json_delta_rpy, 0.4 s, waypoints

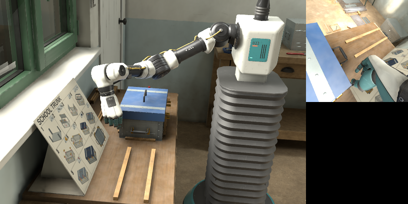R 394 -603 109, -38 -2 -92, 80 48 -34, 11, tips 15 28 125, 15 66 126, 7 44 74, -10 40 66, -22 38 59. Base. Camera 1708 -339 765, -92 -8 -38, -11 99 4

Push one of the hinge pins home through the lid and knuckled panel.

{"arm": {"position": {"x": -9.6, "y": -0.6, "z": 1.7}, "rotation": {"roll": 0.1, "pitch": 0.0, "yaw": -0.1}, "thumb": {"thumb_x": -0.3, "thumb_y": 0.0, "thumb_z": 0.0}, "index": {"index_x": 0.1, "index_y": 0.3, "index_z": -0.1}, "middle": {"middle_x": -0.1, "middle_y": -0.3, "middle_z": -0.7}, "ring": {"ring_x": -0.3, "ring_y": 0.3, "ring_z": -0.7}, "little": {"little_x": 0.3, "little_y": 0.0, "little_z": 0.1}}, "base": {"forward": -0.1, "left": 0.0, "turn_left": 0.0}}
